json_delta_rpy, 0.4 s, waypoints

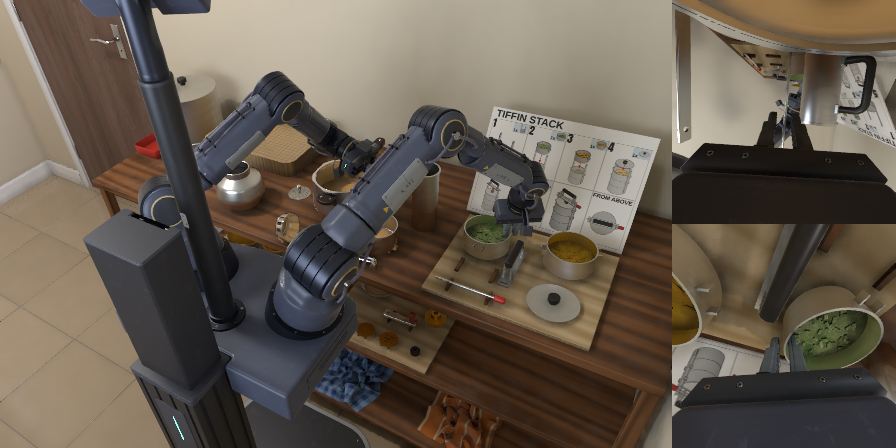R 607 -419 61, 29 17 -94, -51 86 0, 12. L 537 -104 182, -8 -95 -32, 100 -8 0, 20. Base. Camera -536 -653 1012, 64 44 -63, 52 -85 -7

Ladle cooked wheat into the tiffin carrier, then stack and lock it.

{"right": {"position": {"x": 0.1, "y": 0.0, "z": 0.0}, "rotation": {"roll": -0.1, "pitch": -0.1, "yaw": 0.0}, "grip": 0.00}, "left": {"position": {"x": -0.3, "y": 0.4, "z": -0.6}, "rotation": {"roll": 0.1, "pitch": 0.1, "yaw": 0.0}, "grip": 0.41}, "base": {"forward": 0.1, "left": 0.0, "turn_left": 0.0}}
